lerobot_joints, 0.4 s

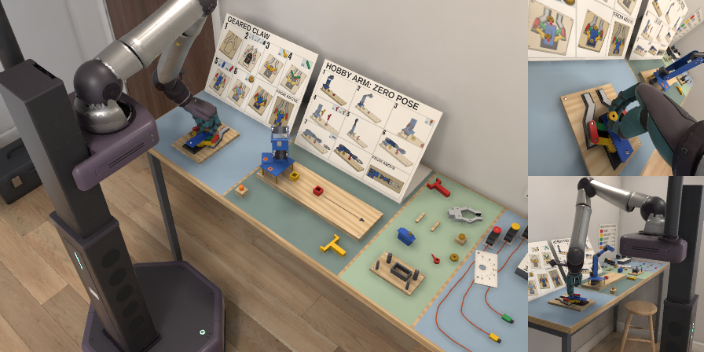R joints 1 75 29 111 68 -64 -10, 433 76 53, 1 0 -100, 60 -80 0, 14, tips 14 30 124, 24 59 125, 6 60 125, -10 42 56, -22 42 51. Torso joints 863. Base. Camera -442 -1038 1248, 50 49 -72, 68 -74 -3
{"j1.pos": 0.7, "j2.pos": 75.0, "j3.pos": 29.2, "j4.pos": 111.4, "j5.pos": 68.3, "j6.pos": -64.3, "j7.pos": -10.0, "grip.pos": 15, "thumb_x.pos": 13.8, "thumb_y.pos": 30.5, "thumb_z.pos": 124.2, "index_x.pos": 24.1, "index_y.pos": 59.3, "index_z.pos": 125.1, "middle_x.pos": 6.1, "middle_y.pos": 59.8, "middle_z.pos": 124.8, "ring_x.pos": -10.0, "ring_y.pos": 41.9, "ring_z.pos": 56.1, "little_x.pos": -21.9, "little_y.pos": 41.7, "little_z.pos": 50.6, "t1.pos": 862.9, "forward.pos": 0.0, "left.pos": 0.0, "turn_left.pos": 0.0}

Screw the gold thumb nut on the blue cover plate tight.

{"j1.pos": 4.8, "j2.pos": 81.3, "j3.pos": 38.9, "j4.pos": 91.2, "j5.pos": 106.7, "j6.pos": -76.3, "j7.pos": 4.9, "grip.pos": 0, "thumb_x.pos": 16.0, "thumb_y.pos": 42.7, "thumb_z.pos": 121.0, "index_x.pos": 22.9, "index_y.pos": 54.5, "index_z.pos": 123.6, "middle_x.pos": 6.1, "middle_y.pos": 55.0, "middle_z.pos": 123.0, "ring_x.pos": -10.1, "ring_y.pos": 42.4, "ring_z.pos": 56.0, "little_x.pos": -21.4, "little_y.pos": 41.3, "little_z.pos": 50.8, "t1.pos": 862.6, "forward.pos": 0.1, "left.pos": -0.1, "turn_left.pos": 0.0}
